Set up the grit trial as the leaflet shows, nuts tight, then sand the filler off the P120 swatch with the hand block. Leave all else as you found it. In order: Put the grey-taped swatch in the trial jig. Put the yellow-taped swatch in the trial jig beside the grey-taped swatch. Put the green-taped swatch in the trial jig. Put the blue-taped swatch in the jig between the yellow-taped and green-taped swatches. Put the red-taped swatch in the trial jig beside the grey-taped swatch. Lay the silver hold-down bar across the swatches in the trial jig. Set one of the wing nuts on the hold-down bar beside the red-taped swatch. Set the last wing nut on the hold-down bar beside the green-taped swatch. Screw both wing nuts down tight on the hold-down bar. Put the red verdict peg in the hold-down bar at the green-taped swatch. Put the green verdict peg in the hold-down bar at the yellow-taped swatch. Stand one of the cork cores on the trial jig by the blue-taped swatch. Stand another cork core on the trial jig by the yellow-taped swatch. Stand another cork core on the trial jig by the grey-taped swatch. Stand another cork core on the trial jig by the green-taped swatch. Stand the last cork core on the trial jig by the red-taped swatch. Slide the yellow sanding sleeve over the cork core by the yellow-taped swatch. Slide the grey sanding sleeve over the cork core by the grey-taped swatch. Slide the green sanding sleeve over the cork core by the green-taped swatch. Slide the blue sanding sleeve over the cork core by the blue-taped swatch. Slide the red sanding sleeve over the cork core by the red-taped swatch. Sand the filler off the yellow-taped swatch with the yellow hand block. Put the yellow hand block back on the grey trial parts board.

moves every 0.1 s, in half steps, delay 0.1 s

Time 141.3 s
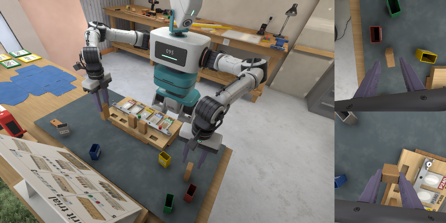C540 R433633406500600500525500597039e412565479 L534635336500600500407500538046e587562390

R540498503502420500500
R540500503500420498500
R540502503500420498500e507500491
R540504503500420500500
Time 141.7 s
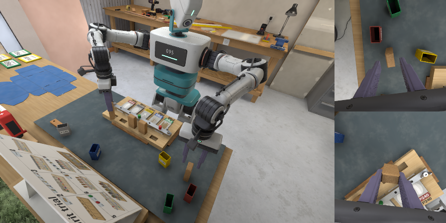C540 R441633407501600500465500594039e413567476 L534635335500600500407500538046e586562390

R544506501500424500500
R544512503500430500500
R532518502500446500500
R520522500500464500500
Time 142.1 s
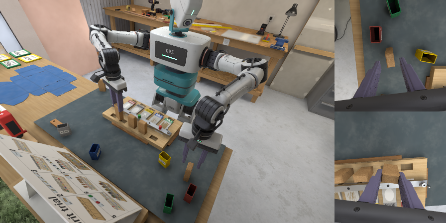C540 R451635408500600500421500561039e415569473 L534635335500600500407500538046e587562390

R510516501500482500500
hold
R500500500
hold
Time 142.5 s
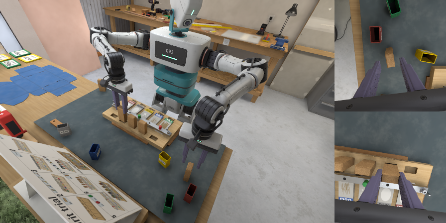C540 R452637408500600500414500551039e416570473 L534635336500600500407500538046e587562390

hold
R500504500
R498508500500502498500 L500504500
R498510500 L500524500502498498500
